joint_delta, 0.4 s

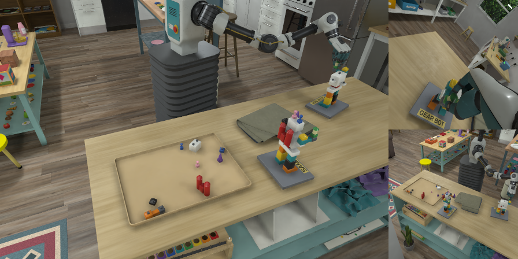R joints 58 34 51 -15 -92 57, 525 -637 230, -1 -2 -100, 8 -100 2, 4, tips 16 32 124, 16 58 126, 7 45 63, -10 43 56, -22 42 51. Torso joints 349. Base. Camera -817 -1338 833, 43 66 -62, 84 -55 -1

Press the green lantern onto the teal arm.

R495500498502504503496t501514496i503485494m500500500r500500500l501499500 B500500500
